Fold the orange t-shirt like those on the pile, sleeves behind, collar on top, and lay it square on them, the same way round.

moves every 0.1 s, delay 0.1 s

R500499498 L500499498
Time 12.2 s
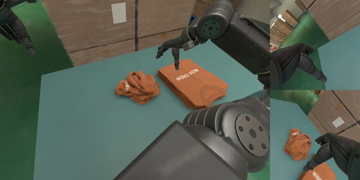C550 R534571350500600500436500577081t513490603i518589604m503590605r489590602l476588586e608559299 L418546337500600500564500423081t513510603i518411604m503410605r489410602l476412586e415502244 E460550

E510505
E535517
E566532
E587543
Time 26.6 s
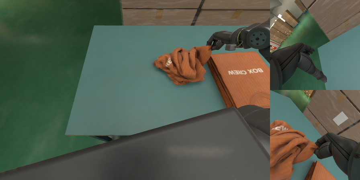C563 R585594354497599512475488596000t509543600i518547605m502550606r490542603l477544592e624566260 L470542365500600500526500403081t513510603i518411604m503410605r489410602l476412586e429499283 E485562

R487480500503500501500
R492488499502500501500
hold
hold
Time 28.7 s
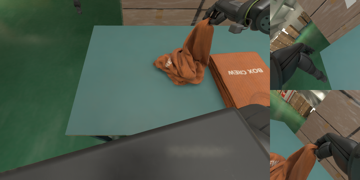C563 R566564357484589542470455584000t509543600i518547605m504550607r490542603l477544592e624564265 L458545354500598517509517402081t513510603i518411604m503410605r489410602l476412586e409497269 E485562

R477461501515496505500 L482505478508508501500
R477461502515496505500 L482505478508509500500
R477461502515496506500 L483506479508509500500
R477461502515496506500 L484506479508509500500
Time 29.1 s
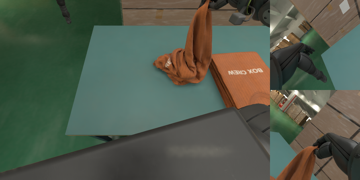C563 R558550359476579556470439573000t509543600i518547605m504550607r490542603l477544592e624562268 L452547347501596528499528404081t513510603i518411604m503410605r489410602l476412586e399499260 E485562

R477461501513496505500 L486505479508508500500
R477461502512497505500 L487505479508508499500
R478461502510498505500 L487505479507508498500
R478461502509498505500l500499500 L487506480507508498500
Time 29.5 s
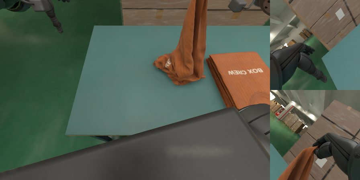C563 R550537360469569566471427562000t509543600i518547605m504550607r490542603l477544592e624556273 L447548340505593537490537408081t513510603i518411604m503410605r489410602l476412586e389505252 E485562

R478460502509498504500 L487506480507507498500
R478460502509498504500 L488506481507507498500e481523474
R478460502509499505500 L488506481507507497500
R478460501509499505500t508523485i498480491 L489506481507508497500
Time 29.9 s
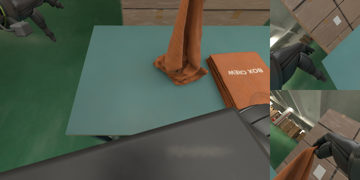C563 R543523362464560572473420554000t509543600i518547605m504550607r490542603l477543592e623545279 L443550334510589544483545413081t513510603i518411604m503410605r489410602l476412586e381514243 E485562

R478461501509499505500m500486493 L489507481507508497500e483535474
R478460501509498504500 L489507481507508498500e485535473
R478460502509498504500t508524485r500499500 L490506481507508498500e488534473
R479460502509498504500i498480490e487472514 L491506482508508498500e491533472
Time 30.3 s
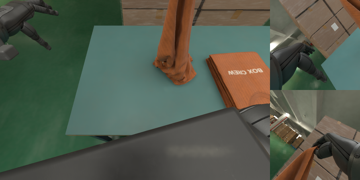C563 R535509363460550577477414545000t508543600i518547605m502550607r490542603l477543592e620533283 L440553328518585550476553419081t513510603i518411604m503410605r489410602l476412586e375525233 E485562

R479460502508499505500 L492506482508508497500e493533472
R480460501508499505500 L492507482507507497500
R479460501509499505500i498479490 L492507482507508497500
R480460501509498505500 L493507483507508498500
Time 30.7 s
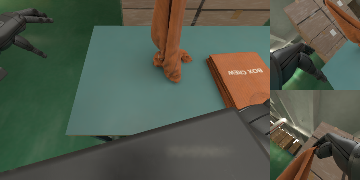C563 R528495364457541580481409536000t508543600i518547605m501550607r490541603l477543592e616524287 L437555322525579556471561427081t513510603i518411604m503410605r489410602l476412586e373537223 E485562

R480460501509498505500 L494507483507508498500
R480461501509498505500m503486493 L496507484507507498500
R483467501508499504500 L497506486506506498500
R487473500506499503500 L498504489505505498500
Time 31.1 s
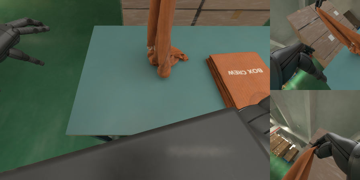C563 R520481365453530583485405526000t509544600i519547605m503550607r490541603l477543592e610515291 L435558317532573560466568435081t513510603i518411604m503410605r489410602l476412586e373545214 E485562

R493484500
R498492499 L500501497
hold
hold
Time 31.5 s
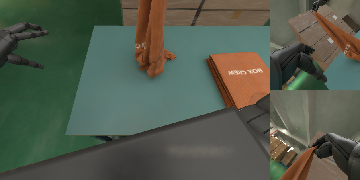C563 R517476366452526584487403522000t509544600i520547605m503550607r490541603l477543592e607512293 L435558315535571561465571439081t513510603i518411604m503410605r489410602l476412586e374549210 E485562

hold
hold
hold
L501499498
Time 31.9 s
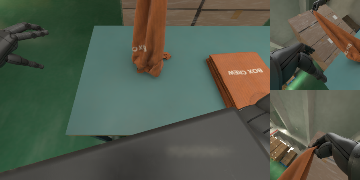C563 R518476366452526584487403522000t509544600i520547605m503550607r490541603l477543592e607512293 L435558315535571561465571439081t513510603i518411604m503410605r489410602l476412586e374549210 E485562

R502500499
hold
L500499498
R501499498
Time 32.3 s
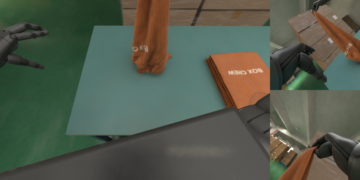C563 R518476366452526584487403522000t509544600i520547605m503550607r490541603l477543592e607512293 L435558315535571561465571439081t513510603i518411604m503410605r489410602l476412586e374549210 E485562

hold
hold
hold
hold
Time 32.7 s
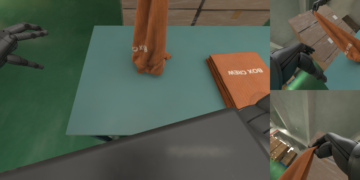C563 R518476366452526584487403522000t509544600i520547605m503550607r490541603l477543592e607512293 L435558315535571561465571439081t513510603i518411604m503410605r489410602l476412586e374549210 E485562

hold
hold
R500498499 L501498499
R501494499e499497502 L501494499e500494501
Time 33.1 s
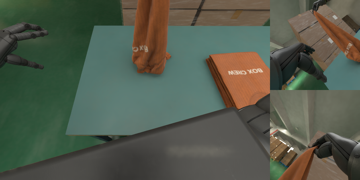C563 R518476366452526584487403522000t509544600i520547605m503550607r490541603l477543592e607512293 L435558315535571561465571439081t513510603i518411604m503410605r489410602l476412586e374549210 E485562

R501489498e500491502 L500489499e500488501
R501483498e500485501 L500483499e500482500
R501478498e500479501 L500478499e500478500
R500473498e499474500 L501473498e500474501
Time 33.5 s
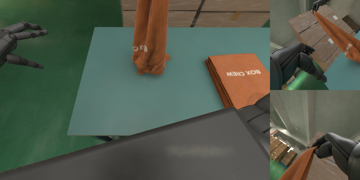C563 R518476366452526584487403523000t509544600i520547605m503550607r490541603l477543592e607513293 L435558315535571561465571439081t513510603i518411604m503410605r489410602l476412586e374550210 E485562

R500468498e498470500 L500468498e500472501
R500466498e498469500 L500467499e500472501
R501467498e498470500 L500468499e500472501
R501470499e499472500 L500471499e500472501
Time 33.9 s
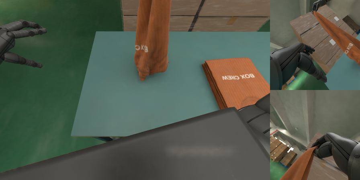C563 R518475365452526584487403522000t509544600i520547605m503550607r490541603l477543592e606513293 L435556315535571561465571439081t513510603i518411604m503410605r489410602l476412586e374550210 E485562

R501474499e500474500 L501474499e500473500
R501474499e500475501 L501474499e500474500
R501473498e500474501 L501473499e500473501
R501472498e500473501 L500472498e500472500
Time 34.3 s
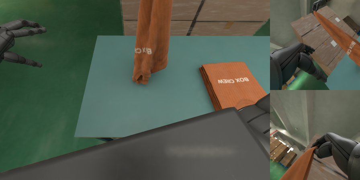C563 R518474366452526584487403522000t509544600i520547605m503550607r490541603l477543592e606512293 L435556315535571561465571439081t513510603i518411604m503410605r489410602l476412586e374550210 E485562

R501471498e499472500 L500472498e500471500
R500473498e499473500 L500473498e500473500
R500474498e499474500 L501475499e500475501
R500476499e500476501 L500475499e500475501
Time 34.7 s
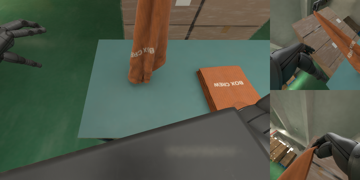C563 R518474365452526584487403522000t509544600i520547605m503550607r490541603l477543592e606512293 L435556315535571561465571439081t513510603i518411604m503410605r489410602l476412586e374549210 E485562

R501474499e500475501 L500475499e500474501
R501473499e500474501 L500474499e500474501
R501473498e500473500 L501473499e500473501
R501472498e500473500 L501472498e500473501
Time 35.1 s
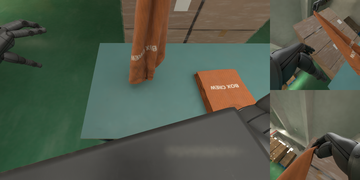C563 R518474366452526584487403522000t509544600i520547605m503550607r490541603l477543592e606513293 L435556315535571561465571439081t513510603i518411604m503410605r489410602l476412586e374550210 E485562

R501473498e500474500 L501473498e500473501
R501473498e499474501 L500474499e500474501
R501473498e499474501 L500474499e500473501
R501473498e499473501 L500473499e500473501
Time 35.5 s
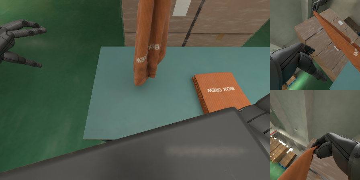C563 R518474365452526584487403522000t509544600i520547605m503550607r490541603l477543592e606513293 L435556315535571561465571439081t513510603i518411604m503410605r489410602l476412586e374550210 E485562

R501473498e500473501 L501473498e500472500
R500476498e500474501 L501475498e500472500
R500480498e501478502 L501480498e500475500
R501486499e500484502 L500486499e500482501
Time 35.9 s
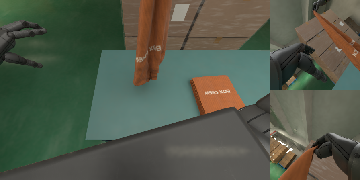C563 R518475365452526584487403522000t509544600i520547605m503550607r490541603l477543592e607513293 L435557315535571561465571439081t513510603i518411604m503410605r489410602l476412586e374550210 E485562

R501492499 Le500491501
hold
hold
hold
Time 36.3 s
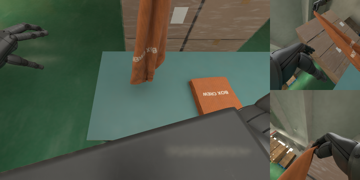C563 R518477366452526584487403522000t509544600i520547605m503550607r490541603l477543592e607513293 L435558315535571561465571439081t513510603i518411604m503410605r489410602l476412586e374549210 E485562

hold
hold
E498488
E494461
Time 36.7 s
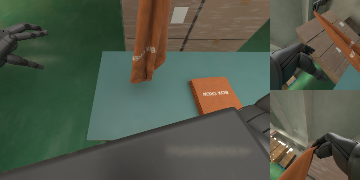C562 R518476365452526584487403522000t509544600i520547605m503550607r490541603l477543592e607513293 L435558315535571561465571439081t513510603i518411604m503410605r489410602l476412586e374549210 E485562

E489429
E484405
E483399
E486416
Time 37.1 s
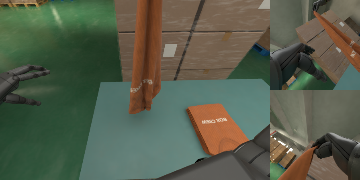C546 R512481362448526581486403522000t509544600i520547605m503550607r490541603l477543592e604517294 L431563307532571563468571437081t513510603i518411604m503410605r489410602l476412586e375554199 E482546

E491447
hold
hold
hold
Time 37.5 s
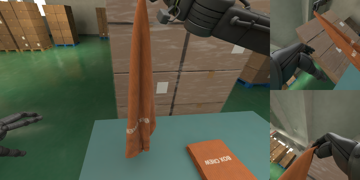C533 R507486359445526579485403521000t509544600i520547605m503550607r490541603l477543592e601522295 L428568302530571564470571436081t513510603i518411604m503410605r489410602l476412586e376559192 E480532

hold
hold
hold
hold
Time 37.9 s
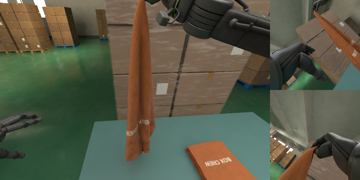C532 R507486359445526579485403521000t509544600i520547605m503550607r490541603l477543592e601522295 L428568302530571564470571436081t513510603i518411604m503410605r489410602l476412586e377559192 E480532

hold
hold
hold
hold
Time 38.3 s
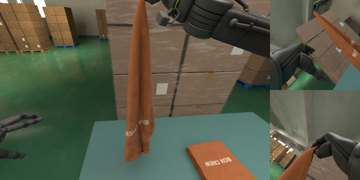C532 R507486359445526579485403521000t509544600i520547605m503550607r490541603l477543592e601522295 L428568302530571564470571436081t513510603i518411604m503410605r489410602l476412586e377559192 E480532

hold
hold
hold
hold
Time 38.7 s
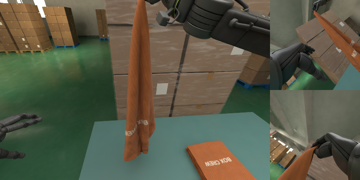C532 R507486359445526579485403521000t509544600i520547605m503550607r490541603l477543592e601522295 L428568302530571564470571436081t513510603i518411604m503410605r489410602l476412586e377559192 E480532

hold
hold
hold
hold
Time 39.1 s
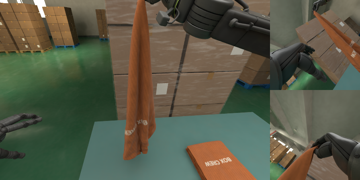C532 R507486359445526579485403521000t509544600i520547605m503550607r490541603l477543592e601522295 L428568302530571564470571436081t513510603i518411604m503410605r489410602l476412586e377559192 E480532

hold
hold
hold
hold
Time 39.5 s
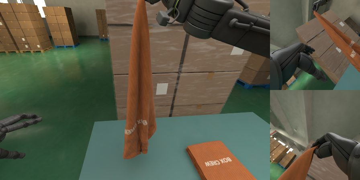C532 R507486359445526579485403521000t509544600i520547605m503550607r490541603l477543592e601522295 L428568302530571564470571436081t513510603i518411604m503410605r489410602l476412586e377559192 E480532

hold
hold
hold
hold
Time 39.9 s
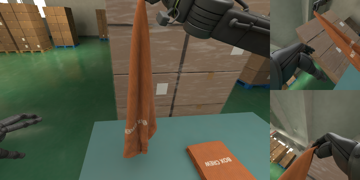C532 R507486359445526579485403521000t509544600i520547605m503550607r490541603l477543592e601522295 L428568302530571564470571436081t513510603i518411604m503410605r489410602l476412586e377559192 E480532

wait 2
R501499498500498500500 L502501500499500498500
R501499498500495500500 L503502503497499495500t500499500r500501500l500501500
R500499498500491500500 L505505506494499491500i500501500m500501500
R500499498500488500500 L506507509492498488500t500501500i500501500m500501500r500501500l500501500
R500499498500486501500 L508509510491498487500t500499500r500501500l500501501
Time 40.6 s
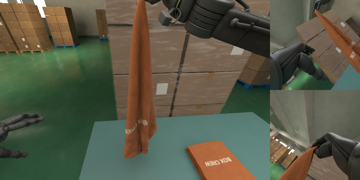C532 R506486359441526576484403520000t509544600i520547605m503550607r490541603l477543592e602523295 L429569303533571562474570433081t513509603i518411604m503411605r490411602l476413586e376557193 E480532

R500499498500486501500 L508509511491497486500i500501501m500502500r500501500l500502501
R500499497501485501500 L508508511491497486500r500501500
R500499497501485500500 L507508510491497486500t500499501m500502500r500501500l500500501
R500499497500485500500 L507509510491498486500r500501500
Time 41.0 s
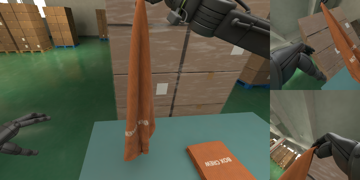C532 R505486358429526565481403517000t509544600i520546605m503550607r490541603l477543592e603526295 L432572307543571555488565425081t513508604i518413605m503413605r490412602l477415587e374554199 E480532

R500498497500486500500 L507509510491498486500t500499501i500501500m500501500r500501500
R499498497500486500500 L507509510491498485500r500501500
R499499498500486500500 L507509510491497485500t500498500i500501500m500501500r500501500
R499499498500485500500 L506509510491497486500t500499500m500501500r500501500
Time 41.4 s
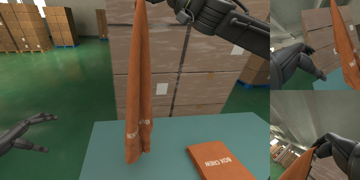C532 R505486358419526552478403514000t509544600i520546605m503550607r490541603l477543592e603528297 L435575310554569549500558418081t513508604i518414605m503414605r490413602l476415587e374553206 E480532

R499499498500485501500 L506509510491497486500t500499500i500501500r500502500l500499500
R499498498500485501500 L507509510491498486500m500501500r500501500l500502501
R498499498500486501500 L507509510491498486500t500498500i500501500r500501500l500499500
R498499498500486500500 L507509510491498486500t500499500m500502500r500501500l500502501
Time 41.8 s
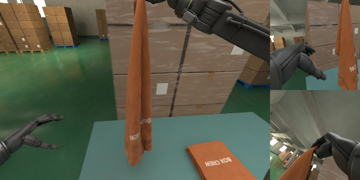C532 R504486357411526537476403510000t509544600i520546605m503550607r490541603l477543592e602529299 L437579314564564543512547412079t513506604i518415605m503415605r490415602l476414587e373554212 E480532

R498499497500485500500 L507509510491497486500t500499500i500501500m500501500l500499499
R498499497501485500500 L507510510491497486500i500501500m500502500r500501500l500502501
R498499498500485500500 L507510510491497486500t500499500m500501500r500502500l500499499
R498499498500486500500 L507510510491497486500i500501500m500501500l501503502
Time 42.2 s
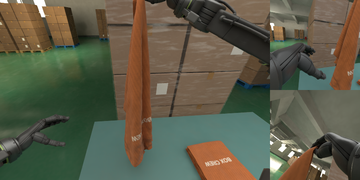C532 R503486356406526521475403505000t509544600i519546605m503550607r490541603l477543592e599528302 L440582318573557538521534408076t513505604i518417605m503416605r490416602l476415587e373557217 E480532

R498498498500486500500 L507509510491497486500l500498499
R498499498500486500500 L507509510491498486500t500499500i500501500m500502500l501503502
R498499497500485501500 L507510510492498486500t500498500i500501500r500501500l500501500
R497499498500485501500 L507510510491498486500t500494501i500503501l500502501
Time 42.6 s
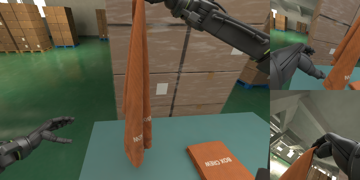C532 R502486356404526504474403501000t509544600i519546605m503550607r490541603l477543592e594527305 L443585322581548534529519406073t513504604i518418605m503417605r490417602l477416588e374560222 E480532

R497499498500486500500 L507510510491497487500t499499500i500501500r500501500
R497499498500488500500l500499500 L506508508492497489500m500501500
R498499497501491500500 L505506506495498491500
L504503502497499494500t500501500
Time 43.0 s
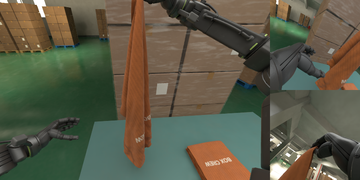C532 R501486355404526488474403497000t509544600i519546605m504550607r490541603l477543592e589526308 L445589326587538532533504406069t513501605i517420605m503419605r490418602l477418589e375563227 E480532

R500499497500497500500
hold
R501499498
hold
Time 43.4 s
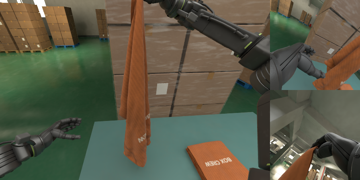C532 R501486354405526483475403495000t509544600i519546605m504550607r490541603l477542592e587526310 L446589327589534532534500406070t512502605i517419605m503419605r490418602l477418589e375565228 E480532

hold
hold
hold
hold
hold
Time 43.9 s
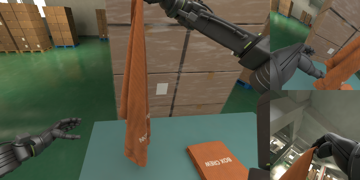C532 R501486355405526483475403496000t509544600i519546605m504550607r490541603l477542592e587526310 L446589327588534532534500406070t512502605i517419605m503419605r490418602l477418589e375565228 E480532

hold
hold
hold
hold
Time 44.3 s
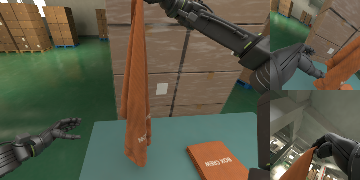C532 R501486355405526483475403496000t509544600i519546605m504550607r490541603l477542592e587526310 L446589327588534532534500406070t512502605i517419605m503419605r490418602l477418589e375565228 E480532

hold
hold
hold
hold
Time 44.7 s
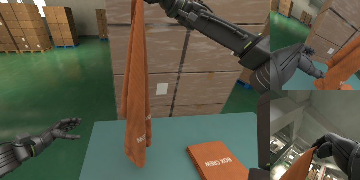C532 R501486355405526483475403496000t509544600i519546605m504550607r490541603l477542592e587526310 L446589327588534532534500406070t512502605i517419605m503419605r490418602l477418589e375565228 E480532

hold
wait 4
R500499497 L500500499
R498500494500498500500 L496500501500502499500
R495501491500495501500 L492501504501504498500
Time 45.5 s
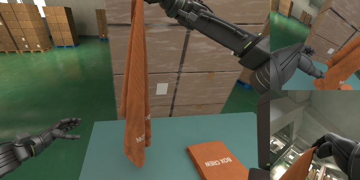C532 R501486355405526483475403496000t509544600i519546605m504550607r490541603l477542592e587526310 L446589327588534532534500406070t512502605i517419605m503419605r490418602l477418589e375565228 E480532

R491502485500491501500e492497503 L485501509501507497500
R488503482500488502500e490497504 L480501512502510495500
R486503479500487502500 L477501514502511495500
R486503479499486502500 L478501514501511495500
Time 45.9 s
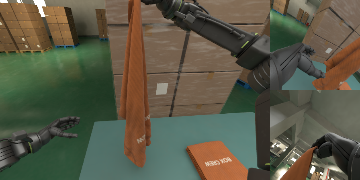C532 R498486351406525475476403494000t509544600i519546605m504550607r490541603l477542592e585525310 L442590329592530526527500404070t512502605i517419605m503419605r490418602l477418589e375558232 E480532

R487503479499486502500 L482502514501511495500
R487504479499486502500 L486502514501511495500
R488504480499487502500 L490503514501512495500
R487504480500488502500 L493503515500513495500e513507531
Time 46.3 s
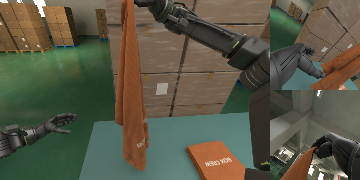C532 R494488343411522460480402491000t509544600i519546605m504550607r490541603l477542592e582526312 L435591334596523513513500401070t512502605i517419605m503419605r490418602l477418589e378550241 E480532

R488504481500489502500 L496503515500513495500e515510533
R488504482499490501500 L497504514499513495500
R488505482499490501500 L498503514500513495500
R488505483499490501500 L498503514500513495500
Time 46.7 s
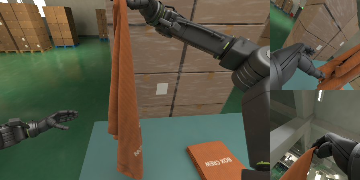C533 R489489337417520448483402489000t509544600i519546605m504550607r490541603l477542592e578526314 L433591339598517497498500400070t512502605i517419605m503419605r490418602l477418589e383552251 E480532

R488505483500490501500 L500503514500513495500
R489504484500491501500 L502503513499512496500
R491504486499492501500 L503503510499510497500
R493503489499494501500 L504502507500508497500
